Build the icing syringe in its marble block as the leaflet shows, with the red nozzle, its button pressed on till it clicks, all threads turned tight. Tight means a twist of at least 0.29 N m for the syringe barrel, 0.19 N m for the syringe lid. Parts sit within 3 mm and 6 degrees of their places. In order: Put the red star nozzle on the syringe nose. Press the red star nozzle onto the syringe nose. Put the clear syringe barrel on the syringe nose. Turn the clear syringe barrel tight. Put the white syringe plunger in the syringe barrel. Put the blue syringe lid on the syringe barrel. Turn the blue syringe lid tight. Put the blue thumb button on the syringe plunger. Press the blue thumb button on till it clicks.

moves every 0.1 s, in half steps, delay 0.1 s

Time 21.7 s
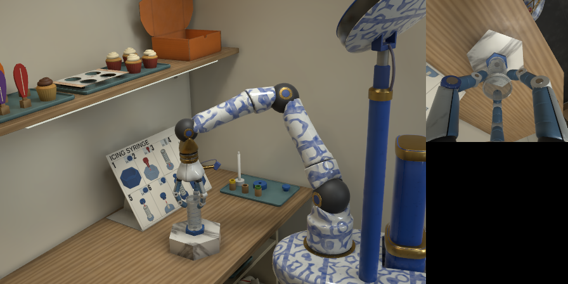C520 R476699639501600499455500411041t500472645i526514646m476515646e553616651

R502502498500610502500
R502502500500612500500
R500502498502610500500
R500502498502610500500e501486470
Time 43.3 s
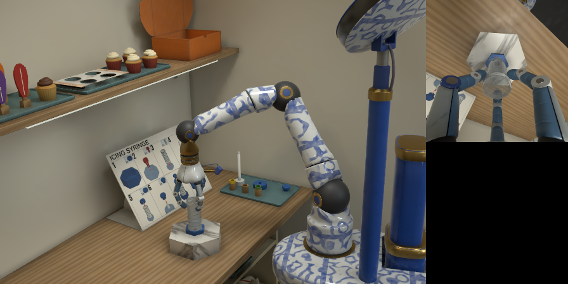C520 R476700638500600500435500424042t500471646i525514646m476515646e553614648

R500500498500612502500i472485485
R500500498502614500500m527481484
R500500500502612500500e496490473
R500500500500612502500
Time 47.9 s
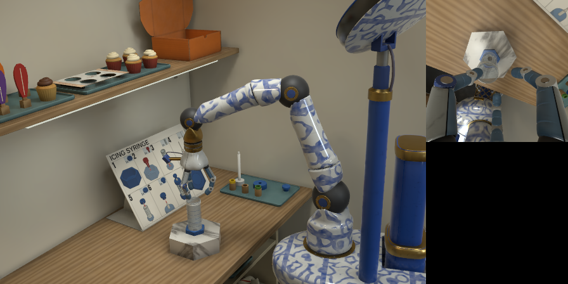C520 R480690648497600506556497583059t500463646i533518646m467519646e559604625

R546494594519486505500
R547496599519486505500
R549498601519486505500
R549500601522484503500
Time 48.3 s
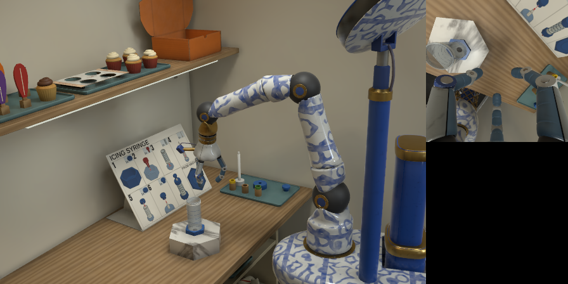C520 R489689669491598519547488587059t500463646i533518646m467519646e566602624

R550500603524484504500
R550500605524486504500
R550500605524486504500
R548500605524486504500
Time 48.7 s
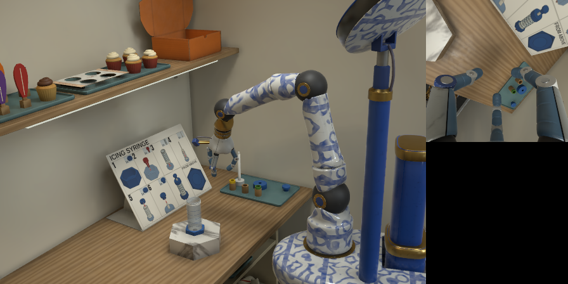C520 R500689692485593533538475589059t500463646i533518646m467519646e570601625

R546502603524486504500e513502522
R548502605524486502500
R548502603522486502500
R545504598522488502500
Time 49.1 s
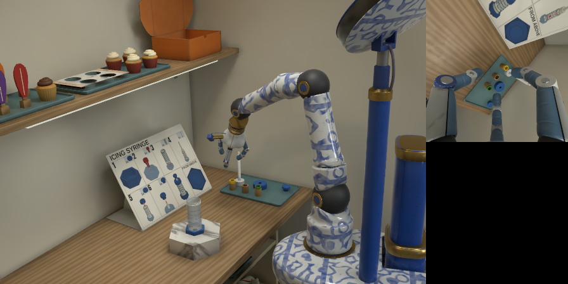C520 R510689715479587546529461587059t500463646i533518646m467519646e572602630

R541506598522490502500
R538508593522490502500
R533512584520490501500
R526514575516492501500
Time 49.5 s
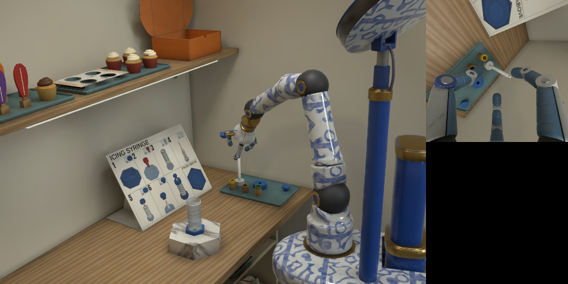C520 R519691736475579556522448583059t500463646i533518646m467519646e573605639

R514516553512496500500
R503516531
R500510514504498501500
R499506508
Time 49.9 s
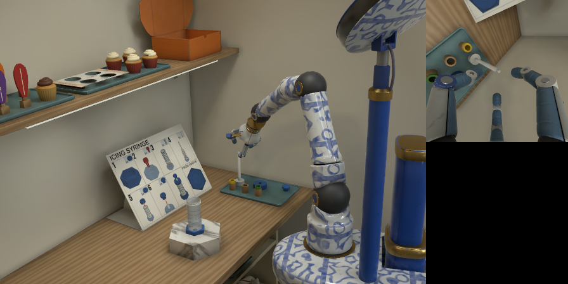C520 R521694746473575561519442579059t500463646i533518646m467519646e572607645

hold
hold
R500500500
hold
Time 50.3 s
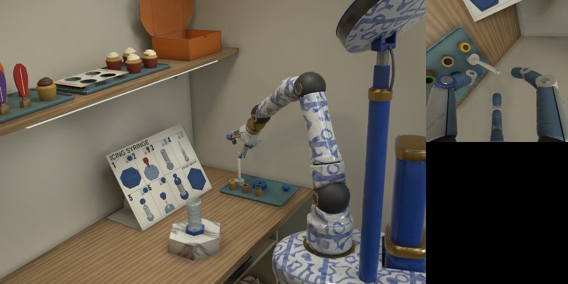C520 R521694747472574561519442579059t500463646i533518646m467519646e572607646

hold
hold
R497512506t500505500i495498500m504498500
R496524514t500511500i490495500m509495500
R493534519t500511500i490494500m510494500
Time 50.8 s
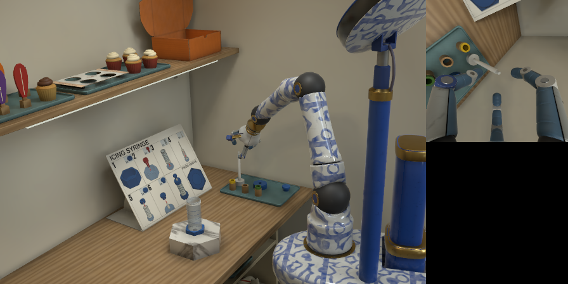C520 R521697748472574561519442579051t500467646i529517646m470517646e571609648

R490538523t500507500i494496500m507496500
R491534521t500503499i495497499m505497499
R494526515t500501500i499499500m501500500
R494518511i499500500m501500500
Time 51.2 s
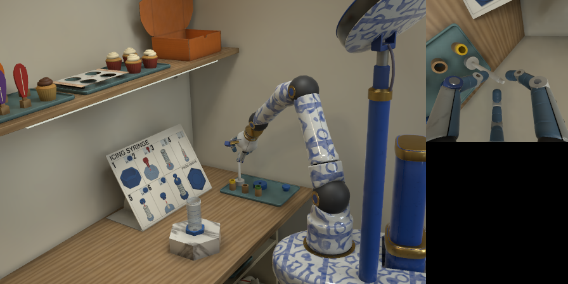C520 R519704753472574561519442579035t500474646i522512646m478513646e568612653

R496514510t500503499i495498498m504498498
R499510506t500500501i500501500m499500500
Rt500502499i496498499m503498499
Rt500500501i501500501m499500501
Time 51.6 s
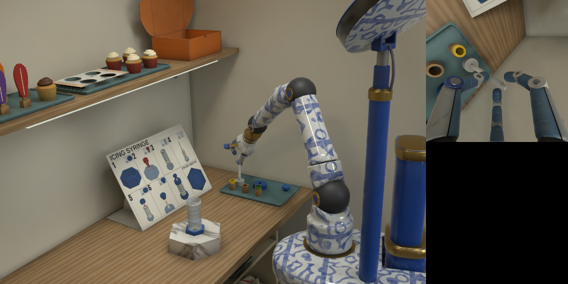C520 R518706754472574561519442579031t500476646i520512646m479512645e566614655

Rt500501500i499499500m501500500
Rt500504499i496497499m505497499
Rt500501500i500500501m500500501
Rt500503499i496498499m503498499
Rt500502501i499499501m501500501
Rt500503501i497498501m503499501
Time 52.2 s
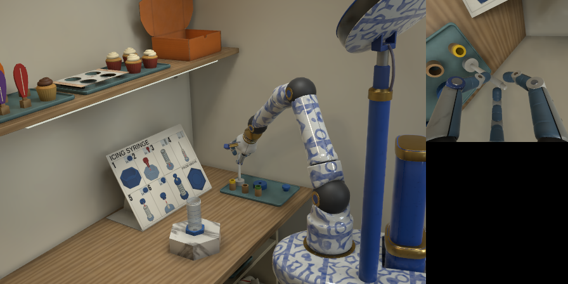C520 R518706754472574561519442579025t500479646i517510646m482510645e566614655

Rt500503501m502499501
Rt500504500i496498500m503498500
Rt500505500i495497500m504497500
Rt500505500i495497500
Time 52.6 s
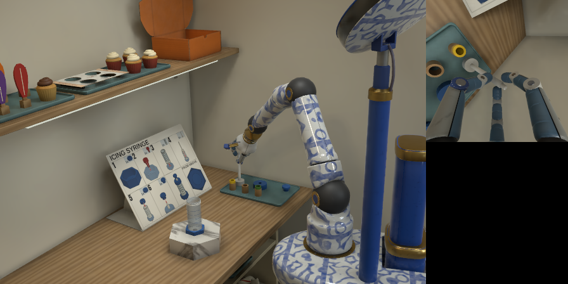C520 R518706754472574561519442579017t500483646i514508647m485509646e566614655

Rt500505500i496498500m504498500
Rt500505500i495497500m504498500
Rt500502499i497498498m502499499
Rt500504497i493496495m506496496
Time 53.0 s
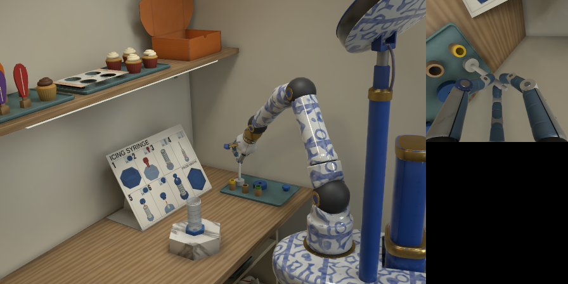C520 R518706754472574561519442579011t500487647i511506647m487508647e566614655

Rt500507496i489494493m510493494
R500498500t500508496m511493494
R500484500
R498466500i491496495m511494494
